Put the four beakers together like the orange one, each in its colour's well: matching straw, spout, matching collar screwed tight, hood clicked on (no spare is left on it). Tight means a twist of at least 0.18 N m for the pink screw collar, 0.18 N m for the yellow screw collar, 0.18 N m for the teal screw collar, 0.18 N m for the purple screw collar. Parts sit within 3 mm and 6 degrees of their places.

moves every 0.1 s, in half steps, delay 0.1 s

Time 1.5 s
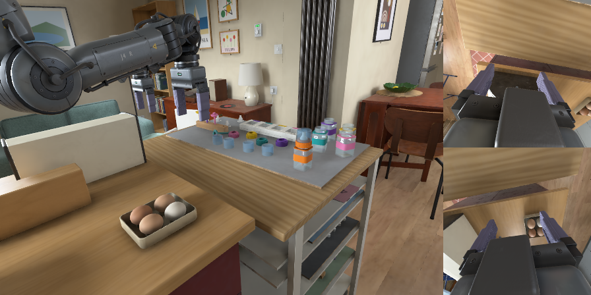C522 R477547419500600500568500427094e432509342 L416560512500600500568500427094e360503441

hold
B501501498
B503502492
B506504484
B510507476
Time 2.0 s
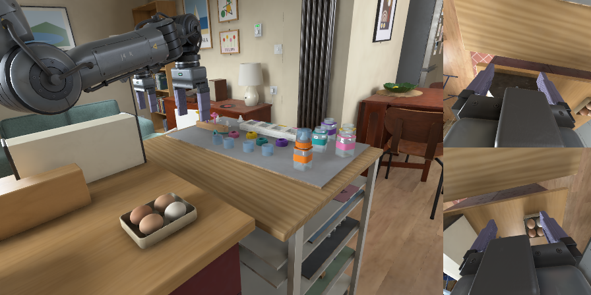C522 R478547418500600500566500425094e432509342 L420560512500600500566500425094e362503443

B513510469
B516511462
B519513455
B521515449
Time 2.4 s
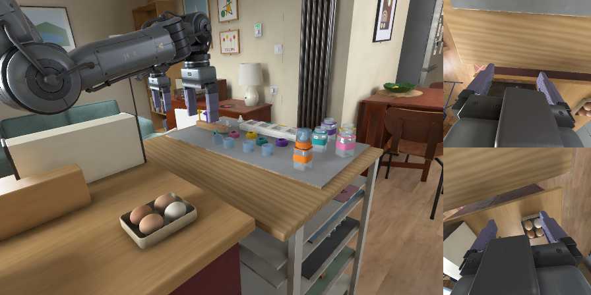C522 R486547413500600500557500418094e431509343 L439560513500600500557500418094e374503451

B524516443
B526517437
B528519433
B530520429
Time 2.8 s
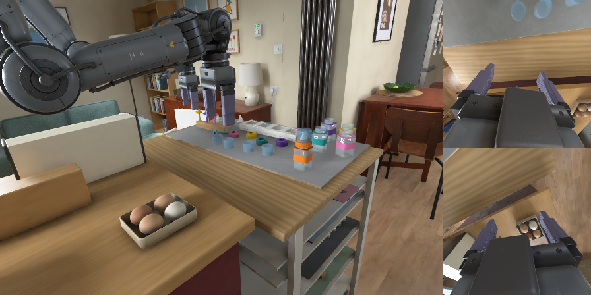C522 R499547403500600500540500408094e431509345 L471560511500600500540500409094e395503462

B532520425
B533521422
B533522421
B534522420
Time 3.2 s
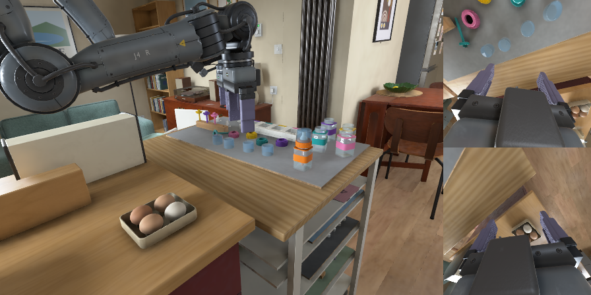C522 R509547389500600500520500402094e431509346 L505560500500600500520500402094e417503468

B534522419
B534522419
B534521420
B533521422
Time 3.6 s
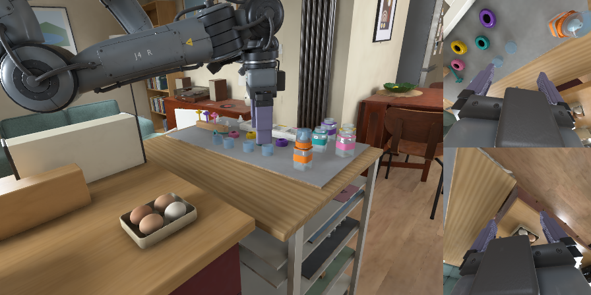C522 R519547369500600500492500400094e432509349 L546560476500600500492500400094e456503469

B532521425
B530520428
B528519432
B527517436
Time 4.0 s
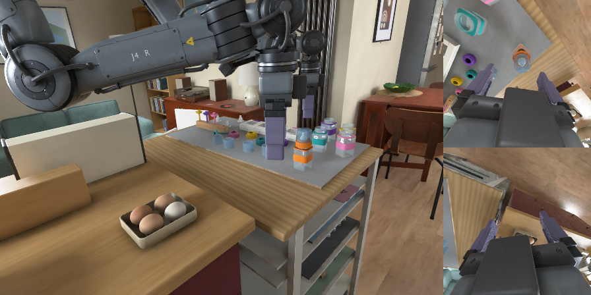C522 R522547352500600500473500404094e433509350 L570560453500600500473500404094e477503465

B525516441
B522515447
B519513454
B516511460
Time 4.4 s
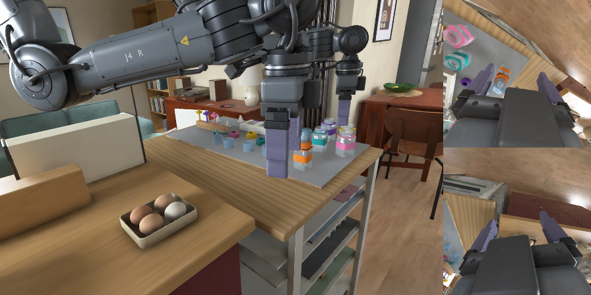C522 R522547336500600500455500411094e434509352 L588560425500600500455500411094e502503454

B513510467
B510508475
B507504483
B504501490
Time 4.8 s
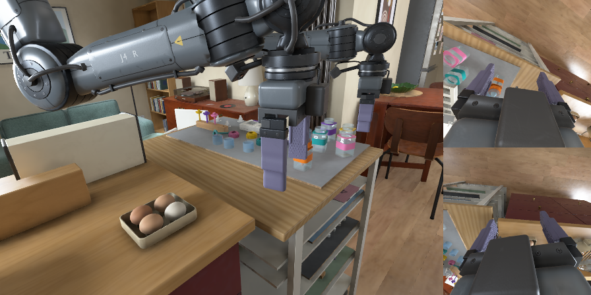C522 R521547330500600500447500415094e435509352 L594560413500600500448500415094e511503448

hold
hold
hold
hold
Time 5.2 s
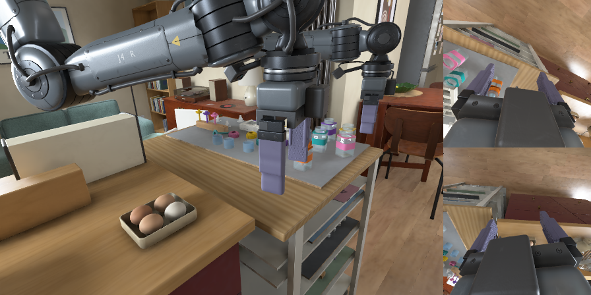C522 R521547329500600500447500415094e435509352 L594560412500600500447500415094e511503447

R487496491498500498500 L500502518500500500478
R472490479496500496500 L498502540
R449484463493500493500 L496506570
R432478450489500491500e435514506 L496506592500502500500
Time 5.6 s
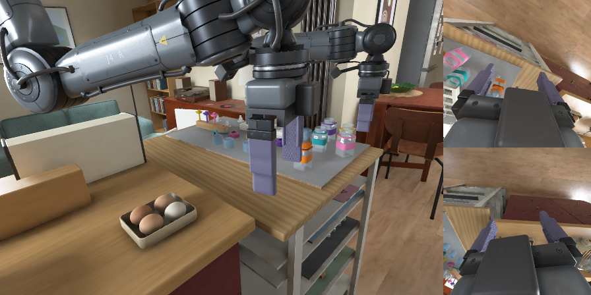C522 R514545324503600497447499415094e428511351 L594560420500600500447500415094e509505451

R423476445489500491500e434514518 L494508604
R421476443489500491500e439510527 L496508606500502500500
R421474441489500489500e445506533 L498508606
R421474443489500489500e447504533 L496508606502502500500
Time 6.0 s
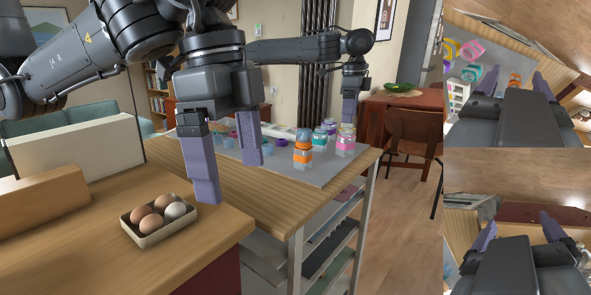C522 R497539311512599488447496415094e414513357 L594562444500600499446500416072e504508458

R421474443487500491500e447502527 L494508606502502500500
R421474441487500491500e455498530 L496506604500502500500
R423474443489500489500 L496506604500502500500
R429476447489500491500 L498506604
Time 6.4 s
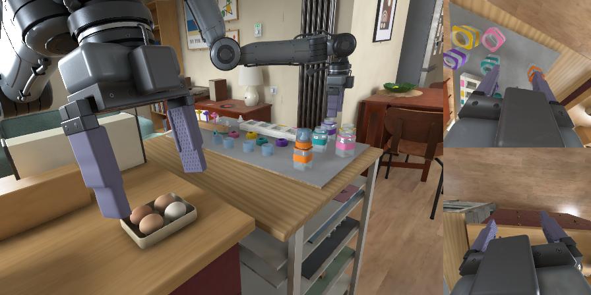C522 R479533298520596480447493416094e406513366 L592564467500600500444500417072e502508464

R446482459491502493500 L496508604502502500500
R466488473494502495500 L495508598
R483494488 L497504576
R496498496498500500500 L500502548
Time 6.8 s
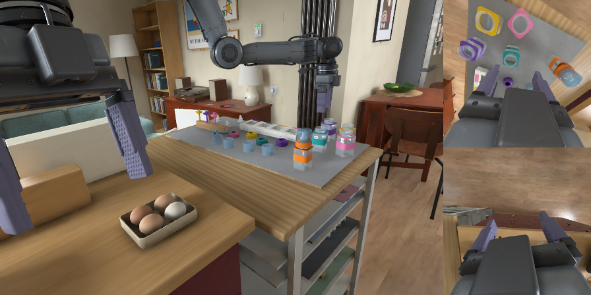C522 R471530292523594475446491416094e407512372 L592565488500600500443500418072e503508470

L500502522
L499500508500500500500
L500500500
hold
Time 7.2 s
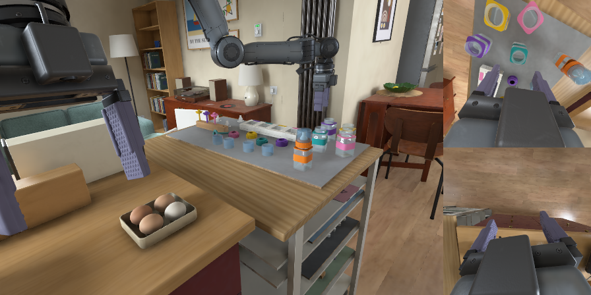C522 R471530292523594475446491416094e406512372 L592565491500600500443500418072e504508470

hold
hold
R500504500 L500504500
R500518500e500518500 L500518500e498518500
R500534500e500536500 L500534500e498536500
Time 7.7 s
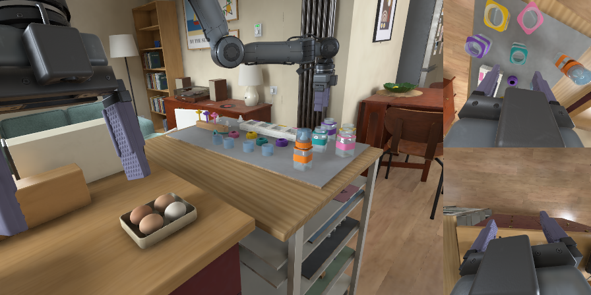C522 R471531292523594475446491416094e406513372 L592566491500600500443500418072e504509471

R498544500e500544500 L498546500e500544500
R500546500e498542502 L500548500e500542502
R500546500e498540500 L500544500e500542500
R500534500e502540498 L500534500e500540498
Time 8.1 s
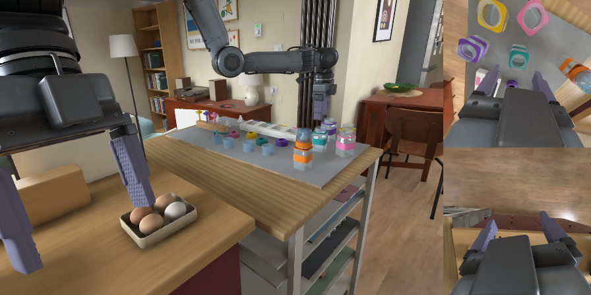C522 R471541292523594475446491416094e406523372 L592576491500600500443500418072e504518471

R500516500e506528499 L500518500e500528498
hold
hold
R500502500
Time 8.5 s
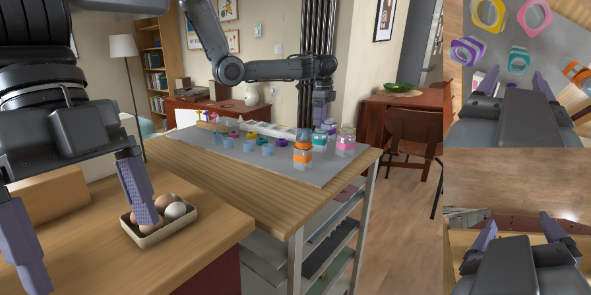C522 R471544292523594475446491416094e406526372 L592580491500600500443500418072e504522470

hold
hold
L500512496
L503526492
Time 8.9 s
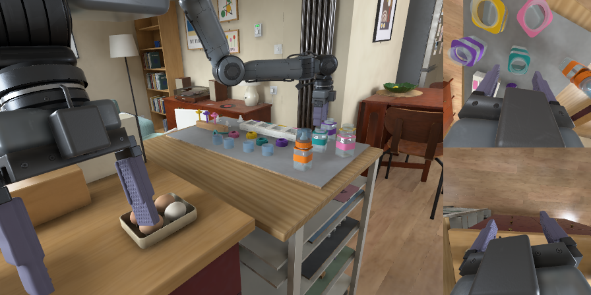C522 R471544292523594475446491416094e406526372 L592580491500600500443500418072e504522470

L501548492
L502566496
L500558500
L500534500
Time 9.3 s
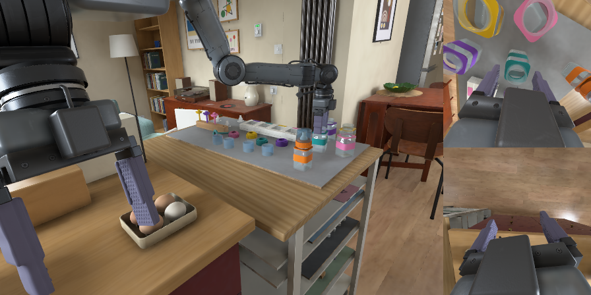C522 R470544292523594475446491416094e406526372 L592592489499600500443500418072e505521471

L500514500
hold
hold
L500500500500500500474
hold
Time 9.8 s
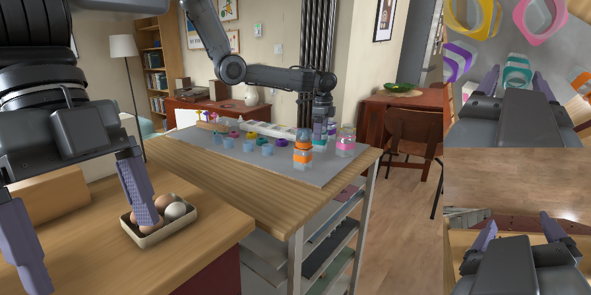C522 R471544292523594475446491416094e406526372 L592594489500600500443500418072e505521472

hold
hold
hold
hold
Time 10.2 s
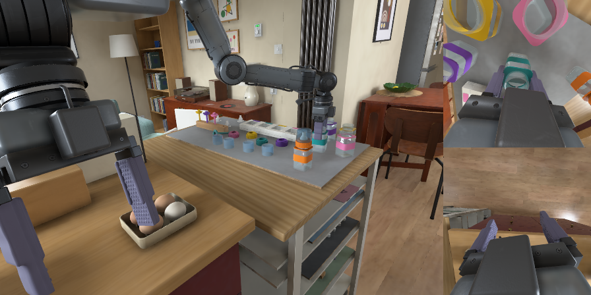C522 R471544292523594475446491416094e406526372 L592594489500600500443500418051e505521472

L500494500
L498478504
L493462513500502500500
L476454540500506500500
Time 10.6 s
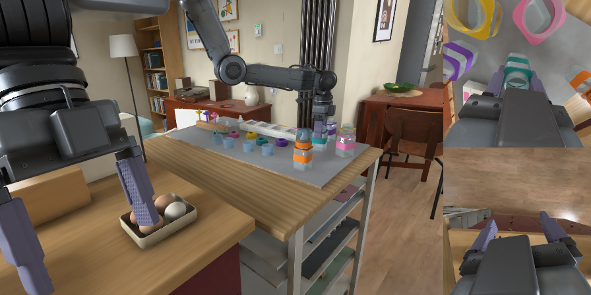C522 R471544292523594475446491416094e406526372 L592591490500600500443500418051e504522471

L460458567500508500500
L448478584500506500500
L446494589500506500500
L443498591500506500500
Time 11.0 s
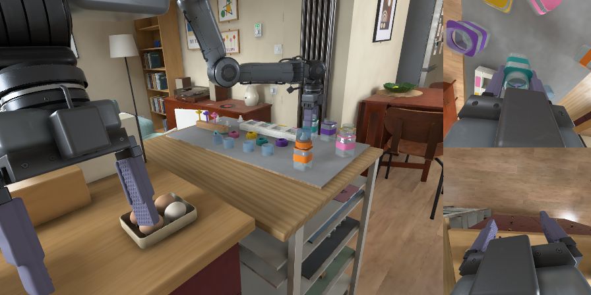C522 R471544292523594475446491416094e406526372 L583584505500600500439500421051e498524474

L443496591500506500500
L443498591500506500500
L443498591502506500500
L445498591502506500500
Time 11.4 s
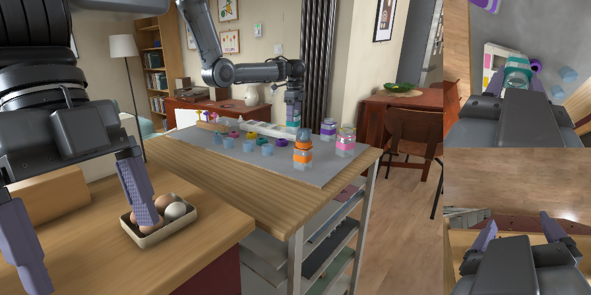C522 R471544292523594475446491416094e406526372 L570584526500600499435500424051e494524477

L445498591500506500500
L443498591500506502500
L443496591502506502500
L446496589500506500500
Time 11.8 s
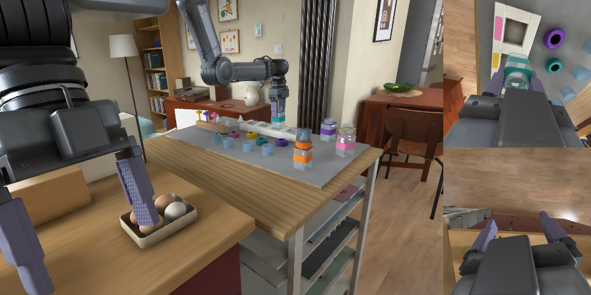C522 R471544292523594475446491416094e406526372 L557583546500600500432500427051e493522485

L450498584500506500500
L462498563
L476498538502502500500
L491500515
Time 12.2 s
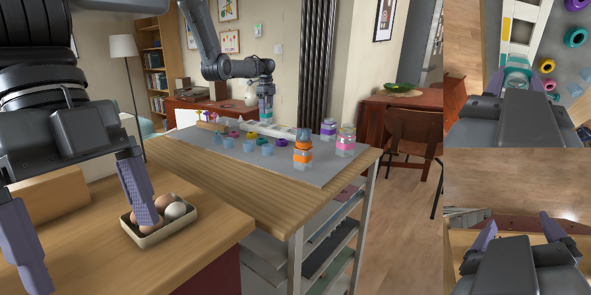C522 R471544292523594475446491416094e406526372 L548583562500600500429500429051e493520493

L498500504
hold
hold
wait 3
L502508496
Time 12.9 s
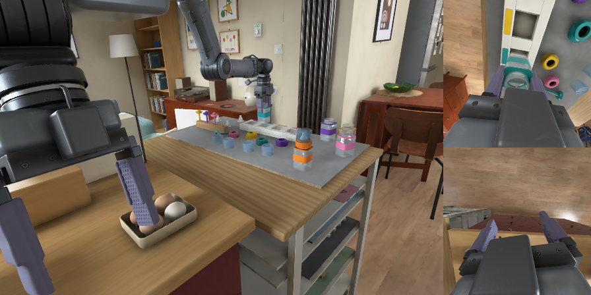C522 R471544292523594475446491416094e406526372 L547583563500600500429500430051e493520493

L503516492
L501520494
L498524498
L500526502
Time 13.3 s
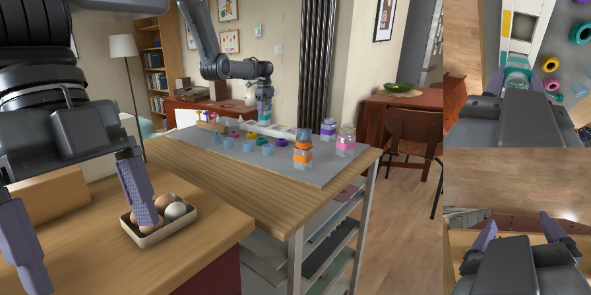C522 R471544292523594475446491416094e406526372 L547587562500600500429500430051e492520494

L500524502
L500518500
L500512500
hold
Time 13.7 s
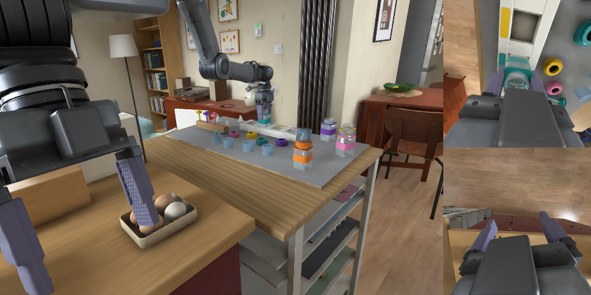C522 R470544292523594475446491416094e406526372 L547591562500600500429500430051e491519495

hold
hold
L500500498500500500512
hold
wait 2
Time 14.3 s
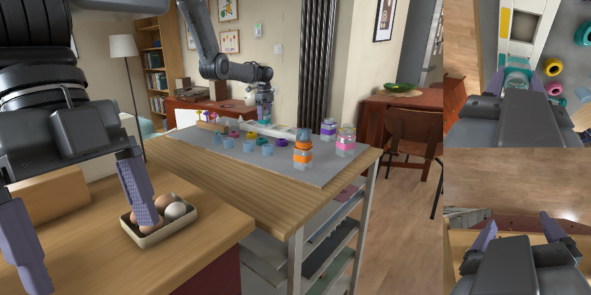C522 R471544292523594475446491416094e406526372 L547591562500600500429500430052e491519495

hold
hold
L500498500
L500482500
L502462498498498500509
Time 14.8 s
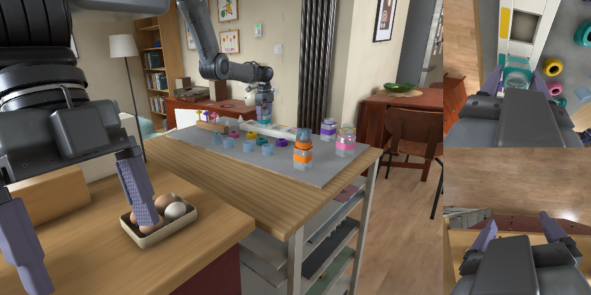C522 R471544292523594475446491416094e406526372 L547591562500600500429500430063e491519495

L511440491496482498500
L524426480497464494500
L546444456495456493500
L564474436495452493500
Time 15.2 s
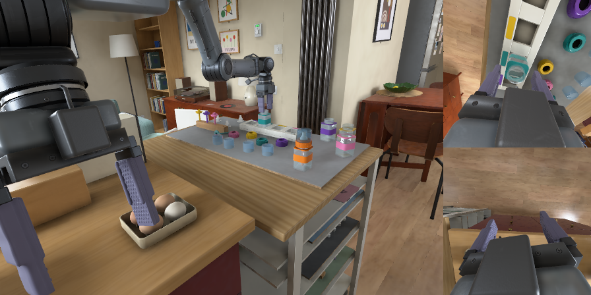C522 R471544292523594475446491416094e406526372 L551577559504600498443501418072e497521487

L575494427495454493500
L577502425497458492500
L579504427499458492500
L577504427499458492500
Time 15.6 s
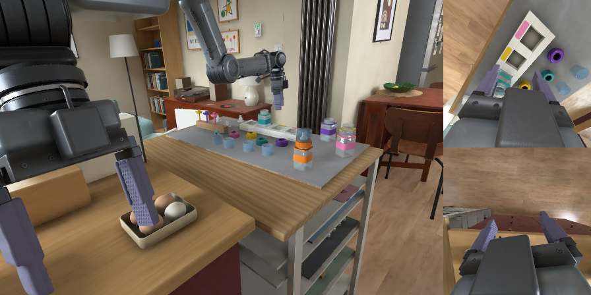C522 R471544292523594475446491416094e406526372 L568576543510599498474500403072e500522478

L577504427499460492500
L579504427499460492500
L579504429499458490500
L577504429501458490500
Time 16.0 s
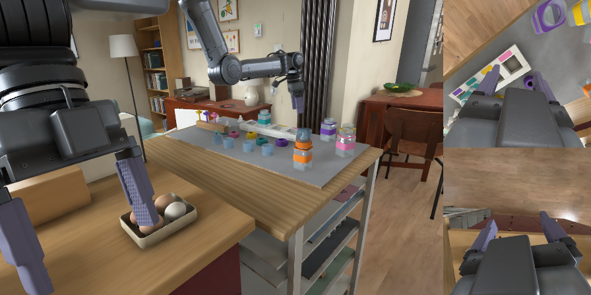C522 R471544292523594475446491416094e406526372 L585577526516599501506500400072e502522474

L575504427501460492500
L577504429503460492500
L577504431503458492500
L575502429503458492500
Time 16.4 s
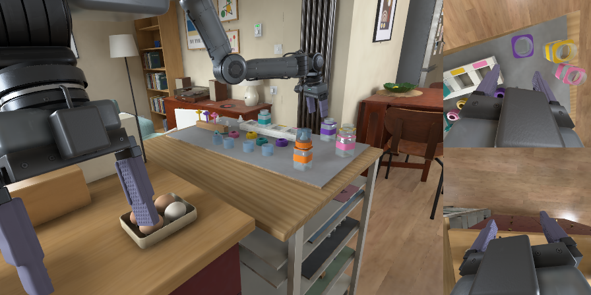C522 R471544292523594475446491416094e406526372 L602578510521597509537500407072e508520472

L575502429503460492500
L570502436505462492500
L553502451505472494500
L533500469502482496500
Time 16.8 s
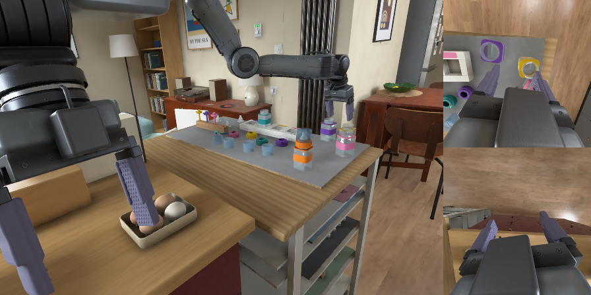C522 R471544292523594475446491416094e406526372 L618578495522596518563500423072e520514468

L513502485
L504500496500498500500
hold
L500500500
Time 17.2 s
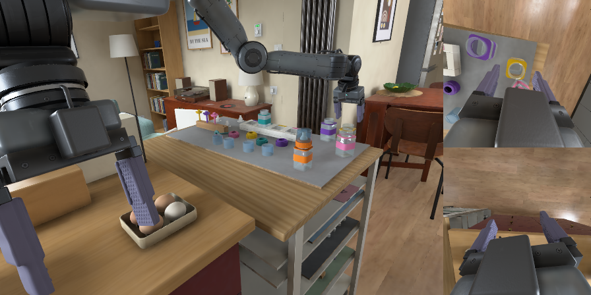C522 R470544292523594475446491416094e406526372 L621578493522596520568500427072e523512467

hold
hold
hold
L500516498
L500534498
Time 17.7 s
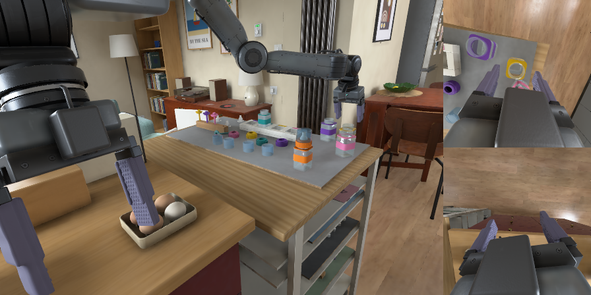C522 R471544292523594475446491416094e406526372 L621580493522596520568500426072e523512466

L500556498
L500568498
L500552500
L500526500
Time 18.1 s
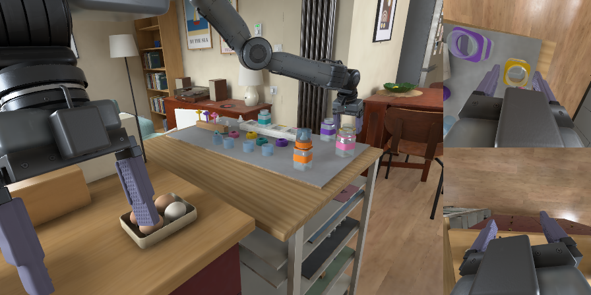C522 R470544292523594475446491416094e406526372 L621592492521596520568500426072e527510465

hold
L500502500
L500500500500500500474
hold
hold
